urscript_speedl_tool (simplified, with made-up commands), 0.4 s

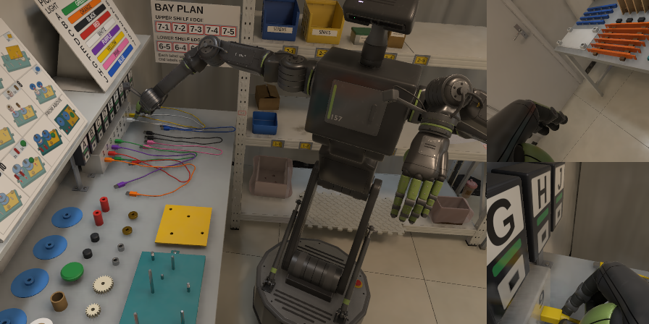R -404 845 1427, -52 85 12, 13 -6 99, 0, tips 13 44 122, 15 59 126, 6 45 63, -10 43 56, -22 42 51. L 358 516 599, 0 100 0, 44 0 90, 96, tips 15 12 123, 21 -106 124, 4 -106 125, -13 -107 122, -28 -104 102. Base. Camera 889, 3 60 80, 100 -6 0

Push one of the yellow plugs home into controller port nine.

right: speedl(in_tool([0.000, 0.000, 0.000, 0.00, 0.00, 0.00]), a=5)
right: rq_move(255)
right: set_thumb([0.000, 0.000, 0.000])
right: set_index([0.000, 0.000, 0.000])
right: set_middle([0.000, 0.000, 0.000])
right: set_ring([0.000, 0.000, 0.000])
right: set_little([0.000, 0.000, 0.000])
left: speedl(in_tool([0.000, 0.000, 0.000, 0.00, 0.00, 0.00]), a=5)
left: rq_move(0)
left: set_thumb([0.000, 0.000, 0.000])
left: set_index([0.000, 0.000, 0.000])
left: set_middle([0.000, 0.000, 0.000])
left: set_ring([0.000, 0.000, 0.000])
left: set_little([0.000, 0.000, 0.000])
set_base([0.000, 0.000, 0.000])
